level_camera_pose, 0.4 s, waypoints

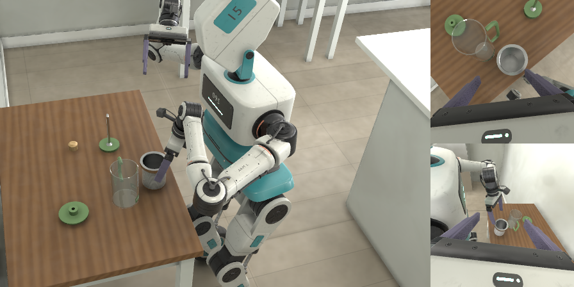R -81 1054 1534, 1 53 -85, -100 -6 -5, 128. L -65 1285 1323, -29 95 6, 22 0 97, 128. Base. Camera 2244, 6 66 75, 100 -8 0
R480763633501553415400494495128 L484821581471595506522500597128 B500500500

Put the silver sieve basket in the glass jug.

L477822592469595505514500599128
